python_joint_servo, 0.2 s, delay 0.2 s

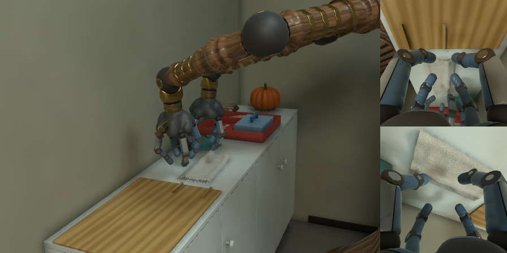R joints -70 84 109 73 94 62 100, 698 192 860, 13 4 -99, 26 96 7, 85, tips 0 -52 179, 53 0 179, 0 52 179, -52 0 179. L joints 61 87 -111 90 96 -63 -108, 688 404 876, 1 -18 -98, 70 70 -13, 52, tips 0 36 179, 36 0 179, 0 -36 179, -35 0 179. Torso joints 372. Base. Camera 56 1579 1391, 43 -85 -29, -90 -44 -4
right.servo_j([-1.222, 1.462, 1.911, 1.270, 1.633, 1.085, 1.750])
right.gripper.move(0.085)
right.move_thumb(0.000, -0.052, 0.179)
right.move_index(0.053, 0.000, 0.179)
right.move_middle(0.000, 0.052, 0.179)
right.move_ring(-0.052, 0.000, 0.179)
left.servo_j([1.066, 1.512, -1.937, 1.578, 1.673, -1.108, -1.880])
left.gripper.move(0.052)
left.move_thumb(0.000, 0.036, 0.179)
left.move_index(0.036, 0.000, 0.179)
left.move_middle(0.000, -0.036, 0.179)
left.move_ring(-0.035, 0.000, 0.179)
torso.move(0.372)
base.move(0.000, 0.000, 0.000)

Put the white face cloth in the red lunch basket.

right.servo_j([-1.282, 1.455, 1.906, 1.308, 1.651, 1.006, 2.042])
left.servo_j([1.108, 1.523, -1.921, 1.576, 1.685, -1.138, -1.925])
left.move_ring(-0.036, 0.000, 0.179)
